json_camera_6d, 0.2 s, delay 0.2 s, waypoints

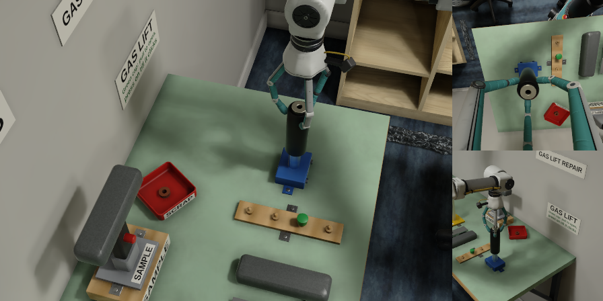R 154 -78 1226, 4 59 81, -78 52 -35, 44, tips 0 -27 198, 25 14 199, -25 15 199. Camera 1160, -3 -59 -80
{"arm": {"position": [0.154, -0.078, 1.226], "rotation": [0.624, 0.616, -0.481, -0.781, 0.520, -0.346], "gripper": 0.044, "thumb": [0.000, -0.027, 0.198], "index": [0.025, 0.014, 0.199], "middle": [-0.025, 0.015, 0.199]}}

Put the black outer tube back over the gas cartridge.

{"arm": {"position": [0.154, -0.071, 1.235], "rotation": [0.625, 0.622, -0.472, -0.780, 0.516, -0.353], "gripper": 0.029, "thumb": [0.000, -0.016, 0.195], "index": [0.005, 0.005, 0.193], "middle": [-0.006, 0.005, 0.194]}}
